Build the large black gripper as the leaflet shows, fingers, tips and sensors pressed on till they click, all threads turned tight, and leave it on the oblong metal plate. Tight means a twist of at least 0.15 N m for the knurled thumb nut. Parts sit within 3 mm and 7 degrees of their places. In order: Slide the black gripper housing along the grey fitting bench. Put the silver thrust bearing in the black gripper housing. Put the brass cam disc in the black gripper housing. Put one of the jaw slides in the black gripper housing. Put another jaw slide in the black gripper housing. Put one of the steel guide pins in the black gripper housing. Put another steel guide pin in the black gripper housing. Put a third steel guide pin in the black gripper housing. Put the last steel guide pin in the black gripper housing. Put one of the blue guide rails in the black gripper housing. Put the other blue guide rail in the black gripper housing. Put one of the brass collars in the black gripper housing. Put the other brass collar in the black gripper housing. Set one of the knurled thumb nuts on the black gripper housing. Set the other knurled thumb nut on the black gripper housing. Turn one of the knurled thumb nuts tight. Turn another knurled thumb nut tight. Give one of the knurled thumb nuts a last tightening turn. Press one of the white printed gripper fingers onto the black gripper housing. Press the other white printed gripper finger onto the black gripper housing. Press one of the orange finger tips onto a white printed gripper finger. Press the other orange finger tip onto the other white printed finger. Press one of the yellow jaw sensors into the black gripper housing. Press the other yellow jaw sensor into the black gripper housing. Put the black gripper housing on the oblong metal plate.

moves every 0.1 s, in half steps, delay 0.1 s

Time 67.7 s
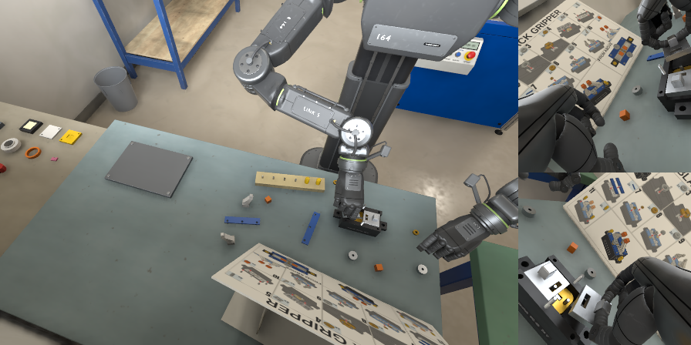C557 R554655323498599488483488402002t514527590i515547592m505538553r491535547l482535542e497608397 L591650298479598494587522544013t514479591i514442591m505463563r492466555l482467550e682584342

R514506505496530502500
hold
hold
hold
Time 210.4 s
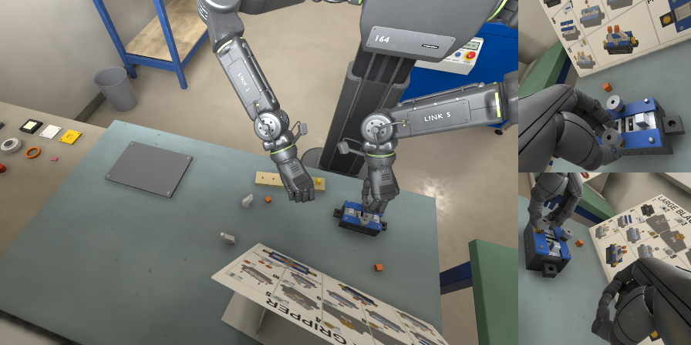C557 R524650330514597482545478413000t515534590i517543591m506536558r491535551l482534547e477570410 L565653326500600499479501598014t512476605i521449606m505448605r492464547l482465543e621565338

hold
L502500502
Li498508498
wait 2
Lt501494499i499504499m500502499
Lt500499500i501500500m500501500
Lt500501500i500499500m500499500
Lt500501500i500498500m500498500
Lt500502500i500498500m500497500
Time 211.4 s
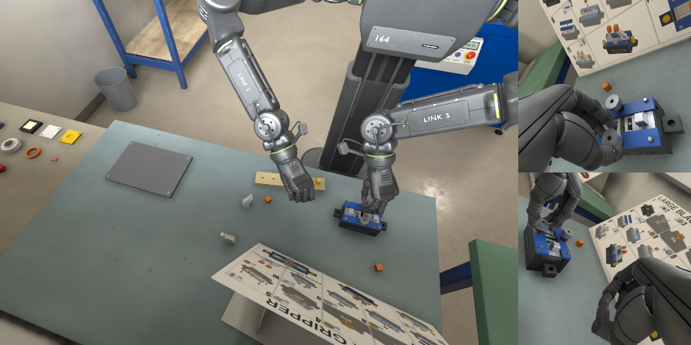C557 R525650330514597482545478413000t515534590i517543591m506536558r491535551l482534547e477570410 L565653326499600499480501598019t512478605i521447606m505447605r492464547l482465543e621565338

Lt500503500i500497500m500497500
Lt501506500i500492499m500493500r500500502l500502502
Lt501504500i499493499r500501503l500501502
Lr500502506l500502504
Li499499500l500500503
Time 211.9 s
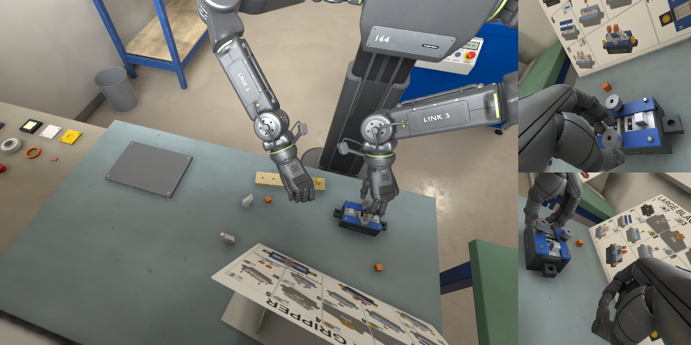C557 R524650330514597482545478413000t515534590i517543591m506536558r491535551l482534547e477570410 L565653326499600499480501598030t513483605i520440605m505440605r492465549l482466545e621565338

Lr500500503
Lt500499500r500500503l501501503
L502492502l501501503
L502480502
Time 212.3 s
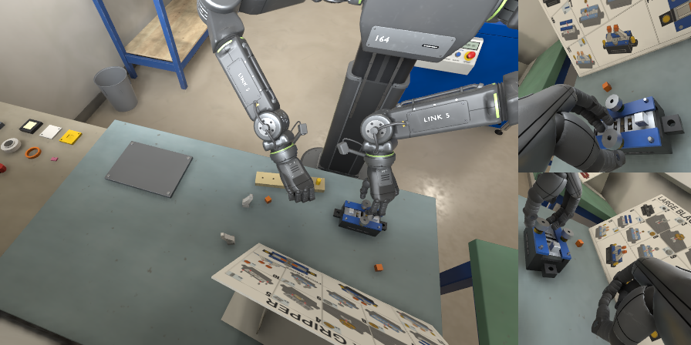C557 R525650330514597482545478413000t515534590i517543591m506536558r491535551l482534547e477570410 L565653327499600499480501598030t513482605i520439606m505439605r492466555l482467549e621565338

L504470502e502476502
L504466502e500468504
L504472502e496468506
L502482502e496482504
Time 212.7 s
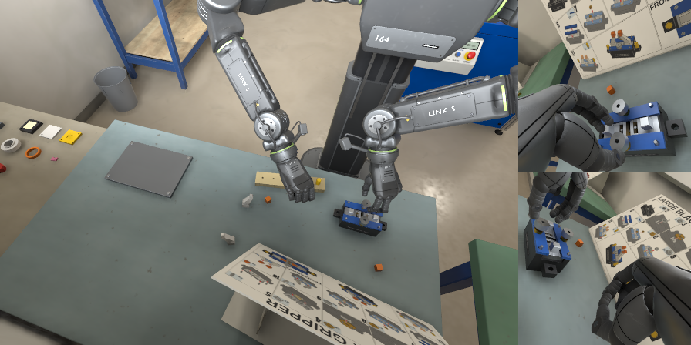C557 R525650330514597482545478413000t515534590i517543591m506536558r491535551l482534547e477570410 L565648327499600498480501598030t513482605i520439606m505439605r492466555l482467550e621561338

hold
L502496500
hold
hold
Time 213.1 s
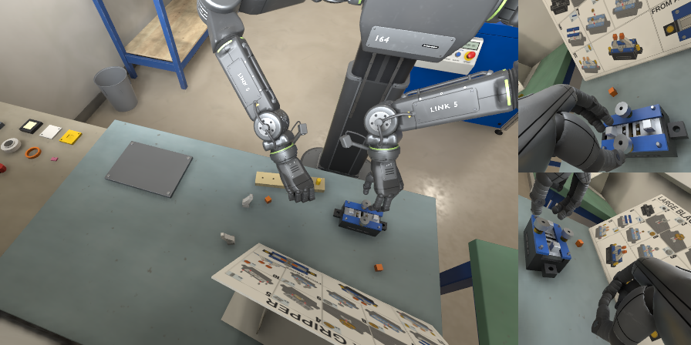C557 R525650330514597482545478413000t515534590i517543591m506536558r491535551l482534547e477570410 L565647326499600499480501598030t513482605i520439606m505439605r492466555l482467550e621559339

hold
Lt500503500i500496501m500504498
Lt500512501i498486502m499514489
Lt500522500i496477500m499522474
Lt500525498i494477497m500520466
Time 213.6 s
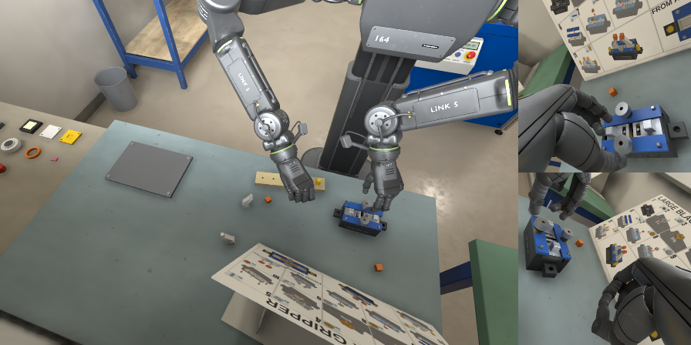C557 R525650330514597482545478413000t515534590i517543591m506536558r491535551l482534547e477570410 L565647326499600499480501598040t513492606i518425608m504454593r492466555l482467550e621559338

Lm501510472
Lm501501485
Lm501500493
Li499498499m500500496
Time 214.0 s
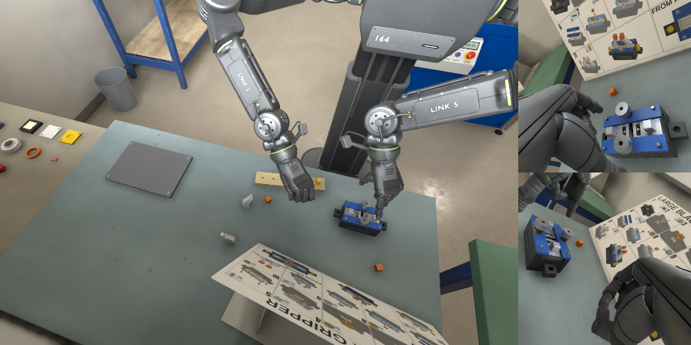C557 R525650330514597482545478413000t515534590i517543591m506536558r491535551l482534547e477570410 L565647326499600499480501598059t513510603i514413604m505463565r492466555l482467550e621559338

Lt500501500
Rt500501501i500500501
Rt500494507i498511510m499499510
Rt499477515i499529515m499509531r500500501
Rt497465513i503541510m499533544r500500502l501499502
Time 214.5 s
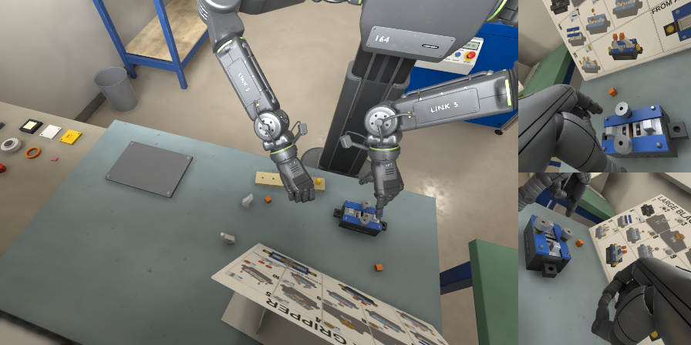C557 R525650330514597482545478413000t515531594i516549598m505535564r491535551l482534547e477570410 L565647326499600499480501598060t513511603i513413605m505463563r492466555l482467550e621559338

Rt498464506i502533503m500553536
Rt500479501i504518498m501544517r500500502l501499502
Rt500489498m501524502r500500502
Rt500495499i502503500m501509499l500500502
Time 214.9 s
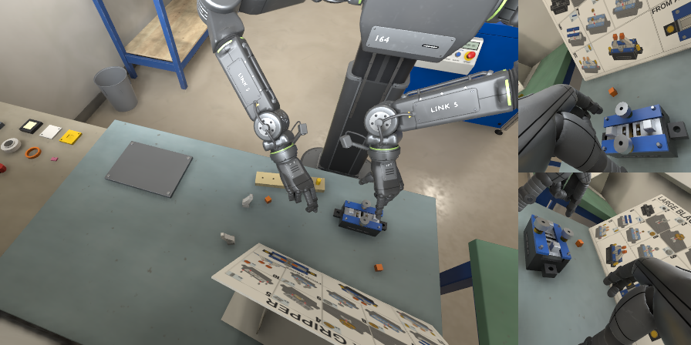C557 R525650330514597482545478413080t513493604i519587605m505584606r492535554l482533549e477570410 L565647326499600499480501598060t513511603i513414605m505463563r492466555l482467550e621559338

hold
Rr500499501l500500501
Rt500502501m499500500 Lt500499500i500501500
R510498499502490502500t500510501i500495501m500494500 L508500497497504508500t500495501i500505500
